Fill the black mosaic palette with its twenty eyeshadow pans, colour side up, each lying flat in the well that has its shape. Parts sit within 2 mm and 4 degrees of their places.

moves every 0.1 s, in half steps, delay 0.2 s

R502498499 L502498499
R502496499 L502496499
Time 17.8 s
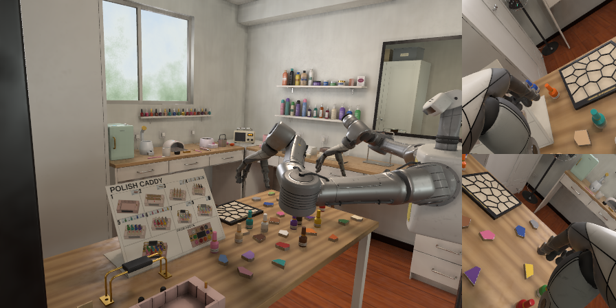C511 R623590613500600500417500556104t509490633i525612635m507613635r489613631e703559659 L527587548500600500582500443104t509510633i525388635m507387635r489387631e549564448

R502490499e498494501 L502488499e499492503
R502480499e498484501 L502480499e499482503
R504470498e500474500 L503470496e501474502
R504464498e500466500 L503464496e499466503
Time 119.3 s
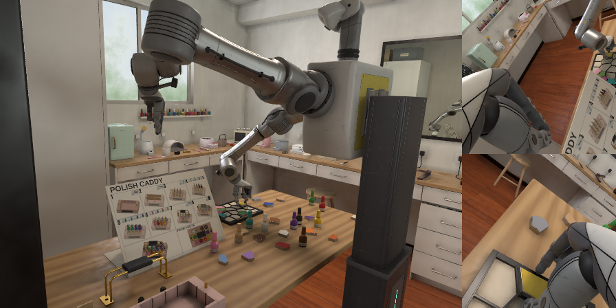C511 R519640635501600501576498564022t514524634i517578636m507547580r489543571e560530612 L438535517500600503507503400000t517459633i520446635m507453574r489456565e472474410

R505438493500508500500t500497500i500503500 Li500497500
R511422483500516500500t499493500i500506500 Li500497500
R518418463500522500500t499491500i500509500 Li500497500
R526426440499528498500t499492500i500508500 Li500497500
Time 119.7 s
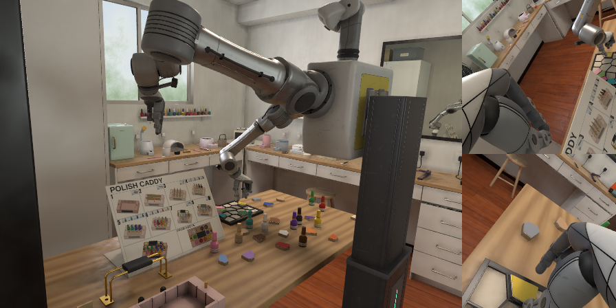C511 R519630634501600502579498561025t514522634i517579636m507547580r489543571e560523616 L438535518500600503507503400000t517459633i520446635m507453574r489456565e472474410

R534442420499534498500 Li500497500
R539464408499538498500 Li500497500
R540482403497540499500 Li500497500
R542494402497542499500 Li500497500
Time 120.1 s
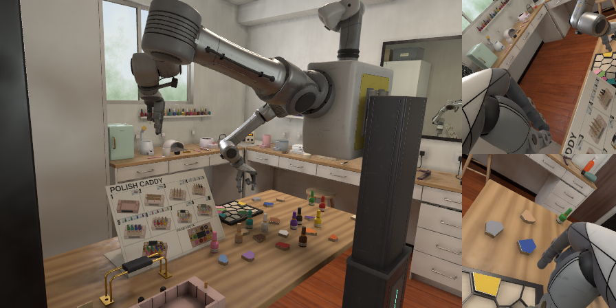C511 R524616620501600503591498542038t512514634i517588636m507547580r489543571e561511622 L439535517500600503507503400000t517459633i520446635m507453574r489456565e472474410

R544500401496544497500 Li500497500
R542500402498546496500 Li500497500
R541500400499546498500 Li500497500
R541500400497546499500e506522499 Li500498500
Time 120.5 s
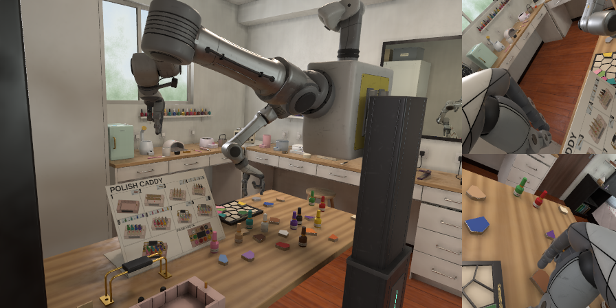C511 R531615601501600502599499516038t512513634i517589636m507547580r489543571e562512622 L438535517500600503507503400000t517459633i520446635m507453574r489456565e472474410

R541500400497546499500
R542500402497546499500
R542500402497546499500 Li499497500
R544500401497546499500 Li499497500
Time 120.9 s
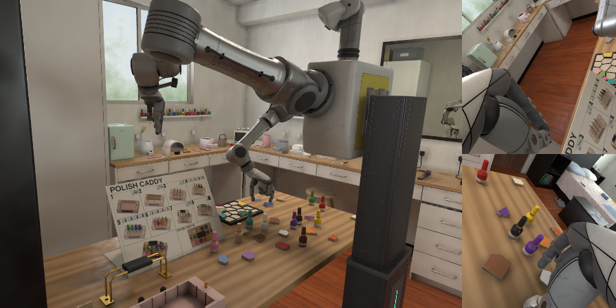C511 R539615577502600501598498478038t512513634i517589636m507547580r489543571e564516622 L439535517500600503507503400000t517459633i520446635m507453574r489456565e472474410

R543500399497544499500 Li500497500
R543502399496542500500 Li500497500
R541508400496540502500 Li500497500
R542520402498538501500 Li500497500
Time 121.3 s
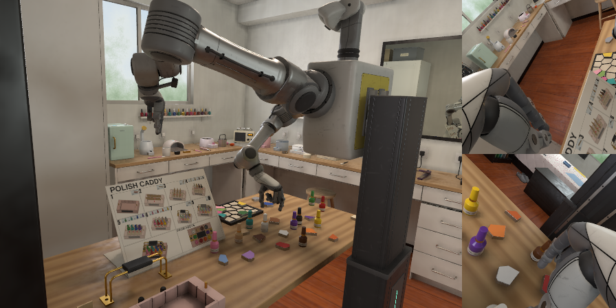C511 R547615555503600501585498447038t512513634i517589636m507547580r489543571e566522622 L439535518500600503507503400000t517459633i520446635m507453574r489456565e472474410

R539538413497534499500 Li500497500
R531558428497528499500 Li500497500
R522564449498522501500 Li500497500
R514562472498516501500 Li500497500
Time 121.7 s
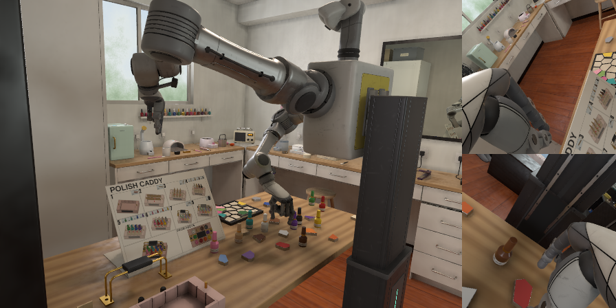C511 R554621535502600500568498427038t512513634i517589636m507547580r489543571e566531618 L439535517500600503507503400000t517459633i520446635m507453574r489456565e472474410

R508544489496510502500 Li500497500
R505520497 Li500497500
Li500497500
Li500497500
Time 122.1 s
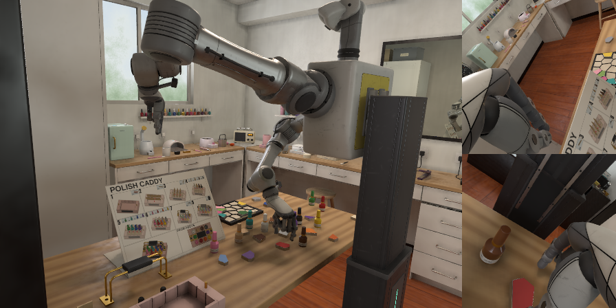C511 R556633530502600498560497420038t512513634i517589636m507547580r489543571e569541614 L439535518500600503507503400000t517459633i520446635m507453574r489456565e472474410

R502498499 Li500498500
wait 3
R500498500
hold
hold
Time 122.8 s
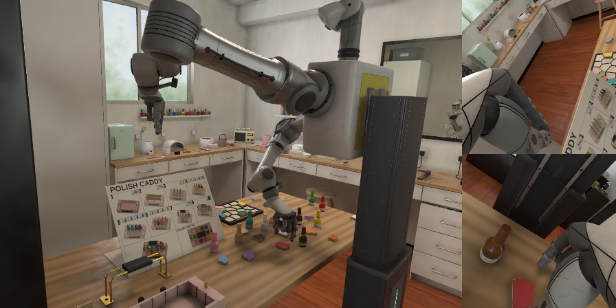C511 R556633530502600498561497420038t512513634i517589636m507547580r489543571e569542614 L438535517500600503507503400000t517459633i520446635m507453574r489456565e472474410

hold
R503510501500506500500
R503522501500512500500
R504532500500514500500
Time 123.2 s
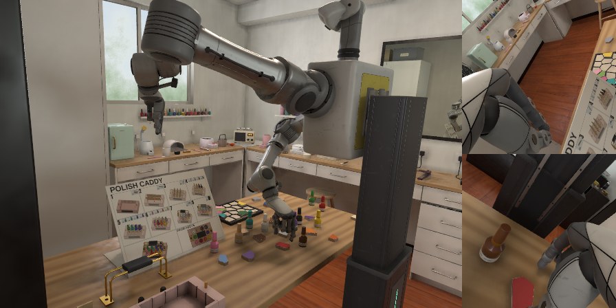C511 R556633530502600498560497420038t512513634i517589636m507547580r489543571e569542614 L439535517500600503507503400000t517459633i520446635m507453574r489456565e472474410

R504536500500510500500 Li500497500
R503532501 Li500497500
R502524499
R502512499 Li499497500
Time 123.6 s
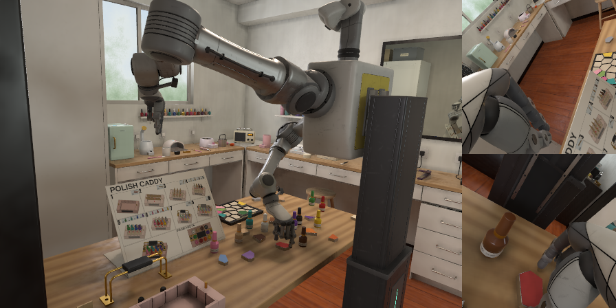C511 R556640530503600498553497415038t512513634i517589636m507547580r489543571e572546614 L439535518500600503507503400000t517459633i520446635m507453574r489456565e472474410

Li499497500
Li500497500
Rt501504500i500497500 Li500497500
Rt501506500i500496500 Li500497500
Rt501505500i500495500 Li500497500
